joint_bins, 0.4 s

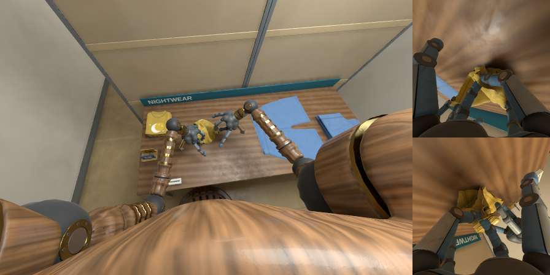R joints 79 35 -97 99 73 -78 -71, 564 -164 127, 0 65 -76, 1 76 65, 0, tips 0 -12 176, 124 0 174, 0 8 173, -115 0 177. L joints 0 1 -18 101 29 -91 -63, 527 -42 76, 1 -51 -86, -10 86 -51, 0, tips 0 11 176, 115 0 177, -1 -8 174, -116 0 177. Torso joints 545. Base. Camera 97 -12 969, 44 -7 -89, -16 -99 0

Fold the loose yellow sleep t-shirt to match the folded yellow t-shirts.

112 135 146 134 131 125 136 0 128 128 128 128 128 128 128 128 128 128 128 128 135 148 137 126 165 115 108 0 128 128 128 128 128 128 128 128 128 128 128 128 128 128 128 128
